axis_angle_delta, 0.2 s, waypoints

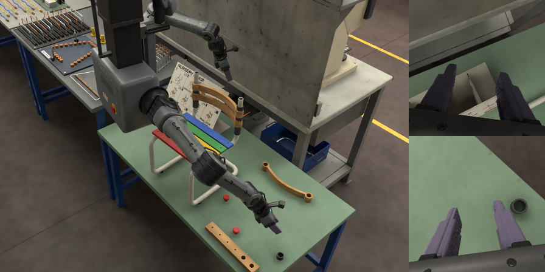R 352 -652 112, 49 -28 -83, -45 -89 4, 45. L 640 155 324, 33 -16 -93, -41 -91 1, 55. Base. Camera -540 -1407 1593, 42 63 -66, 85 -53 3

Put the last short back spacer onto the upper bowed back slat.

right position: -1.8 -4.4 -3.1; rotation: -0.31 -0.57 -0.76 12.5
left position: 0.0 0.0 0.0
base: 0.0 0.0 0.0
